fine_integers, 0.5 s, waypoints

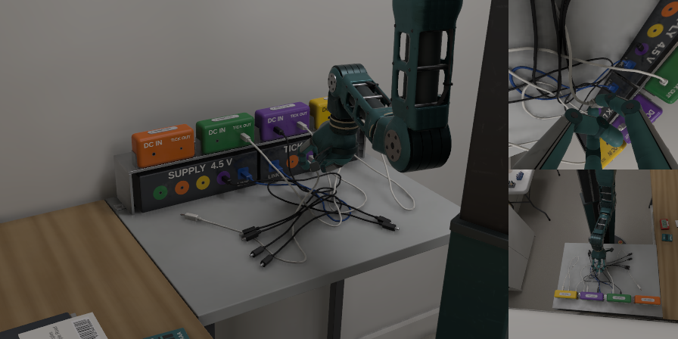R 361 -150 922, 62 -22 -75, 70 -27 66, 21, tips 0 30 107, 11 7 153, -11 6 152. Base. Camera -411 1004 1563, 57 -70 -43, -77 -63 0
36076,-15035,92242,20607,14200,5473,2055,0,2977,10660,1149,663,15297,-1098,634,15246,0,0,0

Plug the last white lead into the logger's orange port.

39738,-21355,88939,20774,14189,5161,593,0,2960,10600,-405,-310,14327,435,-156,14353,-2,0,-1
